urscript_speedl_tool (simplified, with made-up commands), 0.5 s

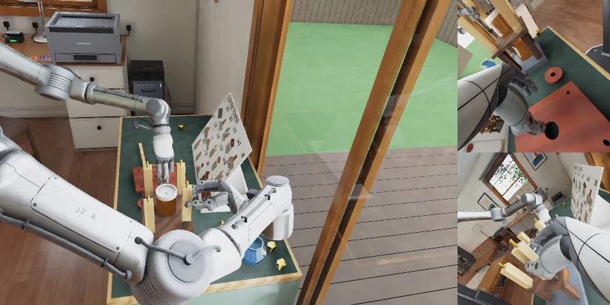R -45 616 665, -97 25 -7, -6 3 100, 18, tips 16 33 134, 25 67 135, 6 68 135, -11 46 60. L -177 801 983, 1 100 0, -31 0 95, 65, tips 12 -10 134, 26 -91 136, 6 -91 135, -11 -44 71. Base. Camera 866, 5 57 82, 100 -9 0

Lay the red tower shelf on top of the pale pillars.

right: speedl(in_tool([-0.017, 0.000, 0.003, -0.02, 0.00, -0.03]), a=5)
right: rq_move(247)
right: set_thumb([0.000, 0.000, 0.000])
right: set_index([0.000, 0.000, 0.000])
right: set_middle([0.000, 0.000, 0.000])
right: set_ring([0.000, 0.000, 0.000])
left: speedl(in_tool([0.000, 0.000, 0.000, 0.00, 0.00, 0.00]), a=5)
left: rq_move(95)
left: set_thumb([0.000, 0.000, 0.000])
left: set_index([0.000, 0.000, 0.000])
left: set_middle([0.000, 0.000, 0.000])
left: set_ring([0.000, 0.000, 0.000])
set_base([0.000, 0.000, 0.000])
